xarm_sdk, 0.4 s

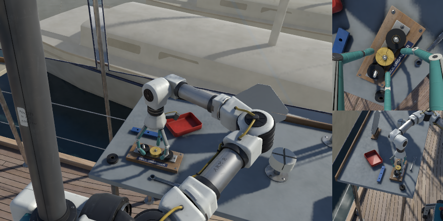R 530 -56 46, 0 0 -100, -100 1 0, 73, tips 0 -44 200, 37 21 200, -37 22 200. Camera -216 -291 855, 77 20 -61, 28 -96 4
arm.set_servo_cartesian([530.2, -56.3, 46.4, 179.7, 0.2, -90.8])
arm.set_gripper_position(356)
arm.move_thumb(0.0, -43.6, 199.6)
arm.move_index(37.0, 21.2, 199.9)
arm.move_middle(-37.0, 21.9, 199.8)

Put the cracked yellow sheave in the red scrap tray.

arm.set_servo_cartesian([529.4, -56.1, 37.1, 179.8, 0.2, -90.8])
arm.set_gripper_position(358)
arm.move_thumb(0.0, -42.2, 199.6)
arm.move_index(35.7, 20.3, 199.9)
arm.move_middle(-36.2, 20.9, 199.8)
